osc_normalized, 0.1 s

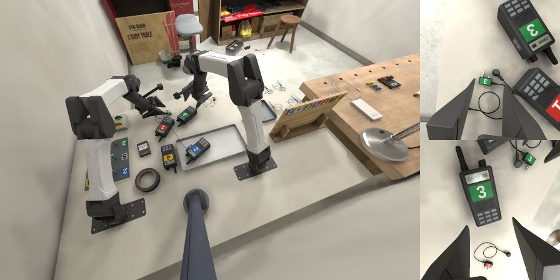R 475 -111 876, 17 14 -97, 82 52 22, 75. L 522 36 839, -1 -48 -88, -99 13 -6, 51. Camera -95 -22 1430, 49 -17 -85, -33 -94 0

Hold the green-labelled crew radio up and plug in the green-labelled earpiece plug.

[0.023, -0.005, -0.024, -0.012, 0.004, 0.001, -1.00, 0.000, 0.000, 0.000, 0.000, 0.000, 0.000, -0.35]
